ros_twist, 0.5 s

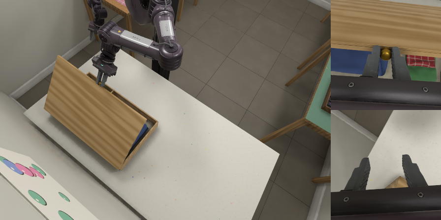R 357 -173 177, 41 0 -91, -80 48 -35, 50. L 455 330 378, 52 26 -81, 44 -90 0, 17. Base. Camera 477 921 1208, -27 -33 -90, -88 48 9

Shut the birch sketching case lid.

right_twist: {linear: {x: 0.000, y: 0.000, z: 0.000}, angular: {x: 0.00, y: 0.00, z: 0.00}}
right_gripper: {position: 0.050}
left_twist: {linear: {x: -0.011, y: -0.004, z: -0.011}, angular: {x: 0.01, y: 0.00, z: -0.01}}
left_gripper: {position: 0.000}
cmd_vel: {linear: {x: 0.000, y: 0.000}, angular: {z: 0.000}}
